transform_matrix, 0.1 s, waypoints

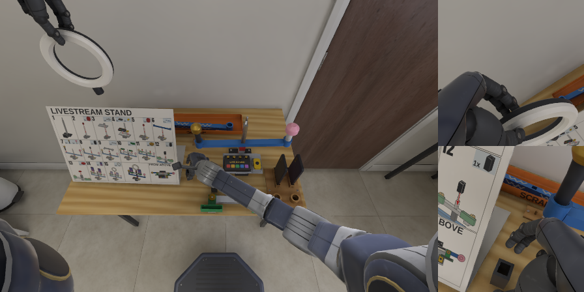R 494 126 67, -1 39 -92, 100 2 0, 60, tips 15 9 124, 24 84 125, 6 84 125, -10 40 66, -21 39 59. L 577 364 577, 0 0 -100, -100 -1 0, 16, tips 15 -30 125, 23 -60 126, 6 -61 125, -10 -43 56, -22 -42 51. Base. Head 0 55. Camera 106 3 804, 57 0 -82, 0 -100 0
right matrix: -0.021 1.000 -0.009 0.494 0.918 0.023 0.395 0.126 0.395 0.000 -0.919 0.067; gripper: 0.060; thumb: 0.015 0.009 0.124; index: 0.024 0.084 0.125; middle: 0.006 0.084 0.125; ring: -0.010 0.040 0.066; little: -0.021 0.039 0.059
left matrix: 0.009 -1.000 0.000 0.577 -1.000 -0.009 0.001 0.364 -0.001 0.000 -1.000 0.577; gripper: 0.016; thumb: 0.015 -0.030 0.125; index: 0.023 -0.060 0.126; middle: 0.006 -0.061 0.125; ring: -0.010 -0.043 0.056; little: -0.022 -0.042 0.051
base: 0.000 0.000 0.000
head: -0.001 0.963

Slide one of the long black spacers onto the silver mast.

right matrix: -0.016 1.000 -0.005 0.494 0.917 0.016 0.397 0.129 0.397 0.002 -0.918 0.065; gripper: 0.061; ring: -0.010 0.041 0.065
left matrix: 0.000 -1.000 -0.001 0.577 -1.000 0.000 0.000 0.363 0.000 0.001 -1.000 0.578; gripper: 0.002; thumb: 0.019 -0.059 0.114; index: 0.021 -0.042 0.118; middle: 0.005 -0.052 0.121; little: -0.021 -0.041 0.052
base: -0.001 0.000 -0.001
head: -0.001 0.960
